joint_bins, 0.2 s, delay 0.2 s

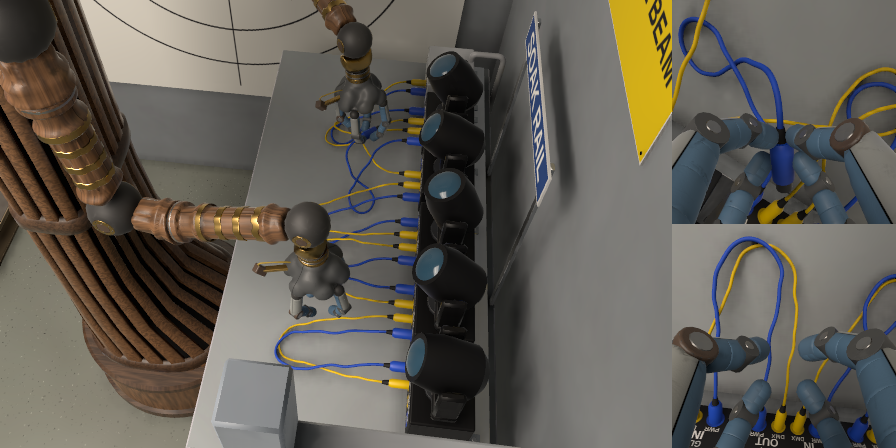R joints 52 0 -43 111 2 -106 -64, 545 -306 159, 8 1 -100, 57 82 6, 43, tips 0 -31 179, 32 0 179, 1 31 179, -31 0 179. L joints 63 55 -116 102 47 -67 43, 587 221 112, 14 -10 -99, -98 16 -15, 22, tips 0 16 178, 19 -1 175, 2 -26 179, -22 2 177. Torso joints 655. Base. Camera 632 -955 1391, -5 57 -82, 99 12 2

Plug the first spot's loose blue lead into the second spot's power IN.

128 128 128 128 128 128 128 56 128 128 128 128 128 128 128 128 128 128 128 128 108 136 126 99 171 156 61 10 128 128 128 128 128 128 128 128 128 128 128 128 128 128 128 128
